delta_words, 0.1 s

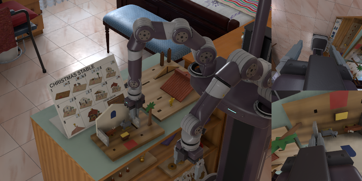R -7 1422 1610, 0 100 0, -80 0 -60, 9. L 197 1230 1090, 0 100 0, -66 0 75, 94. Base. Camera 1523, 0 62 79, 100 0 0

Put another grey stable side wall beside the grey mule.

R left 2 down 6 away 4 tipaway 0 close 9 L right 0 tipaway 0 B500500500
